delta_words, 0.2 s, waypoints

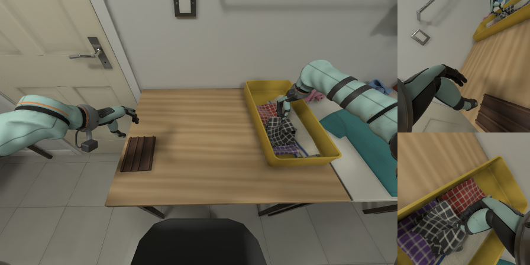R 355 458 412, 10 87 -49, -17 50 85, 0, tips 13 36 103, 17 47 105, 3 48 104. L -224 366 287, 8 99 15, -50 17 -85, 44, tips 13 -11 105, 18 -67 105, 3 -68 105. Base. Head 0 46. Camera 548, 0 81 59, 100 0 0

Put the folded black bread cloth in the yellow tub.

R down 9 away 8 cw 2t505529483i499479489m501490496 L right 0 tipaway 0 open 1t500500500i500500500m500500500 B500500500
